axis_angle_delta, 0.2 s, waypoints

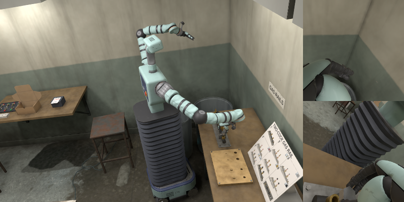R 366 -418 82, 0 1 -100, -65 76 1, 19, tips 12 22 104, 18 54 105, 3 54 105. L 427 236 597, 65 -54 -53, -41 -84 36, 81, tips 13 10 103, 18 -89 104, 3 -89 105. Base. Camera -292 -1665 1287, 12 84 -53, 96 -24 -16

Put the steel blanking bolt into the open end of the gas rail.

right position: 0.0 -0.2 0.1; rotation: -0.02 0.00 1.00 49.2; gripper: 0.5; thumb: 0.2 2.2 -0.7; index: -0.1 -1.5 -0.5; middle: 0.0 -0.7 -0.3
left position: -0.1 0.0 0.0; rotation: 0.90 0.43 -0.12 0.2
base: 0.1 0.0 0.0
